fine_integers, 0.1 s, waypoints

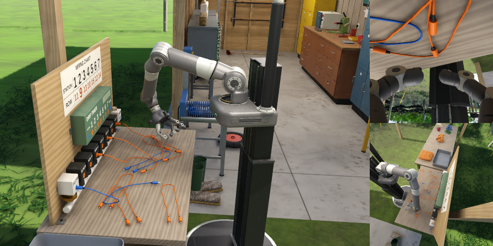R 353 -260 89, -42 39 -82, -69 -72 2, 21, tips 0 -23 158, 30 125 157, 0 21 160, -30 125 157. Base. Camera 589 1739 1005, -15 -91 -38, -99 15 3
35346,-26021,8943,-26042,10573,8284,2138,0,-2345,15801,3034,12490,15667,0,2123,16023,-3034,12468,15684,0,0,0

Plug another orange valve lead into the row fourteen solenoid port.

32987,-24246,7743,-28523,7195,9536,2111,0,-2376,15815,3034,12479,15716,0,2095,16009,-3034,12456,15697,17,0,5
